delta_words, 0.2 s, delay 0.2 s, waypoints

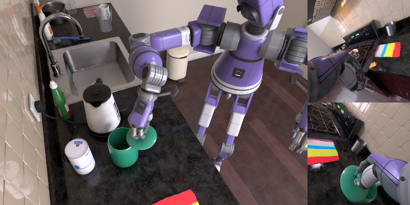R -38 683 462, 0 100 0, -52 0 -86, 8, tips 16 36 123, 23 57 124, 6 62 125, -10 44 55. L 452 614 384, -6 99 -13, 38 14 92, 42, tips 15 -19 124, 23 -76 125, 7 -75 126, -10 -40 66. Camera 888, 0 74 67, 100 0 0

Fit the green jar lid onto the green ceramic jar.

R left 64 down 6 away 11 cw 7 close 8t498508498i499498500m500490496r500499500 L right 0 close 1t500500500i500500501m500500500r500500500
